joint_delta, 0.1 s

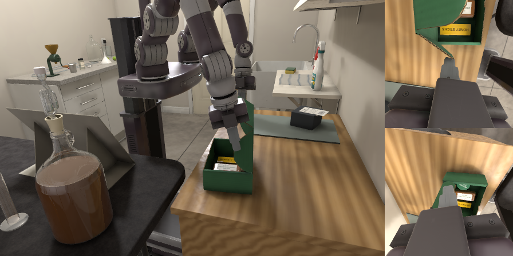R joints 38 50 -10 107 25 31 10, 441 -426 198, 20 12 -97, -92 -33 -23, 0. L joints -35 41 4 111 53 18 -106, 390 -107 191, 5 -33 -94, -100 0 -5, 0. Torso joints 781. Base. Camera 578 -1034 519, -37 84 -40, 92 38 -5

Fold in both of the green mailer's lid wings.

R490469516552529470477500 L467513489486483498550500 B500500500
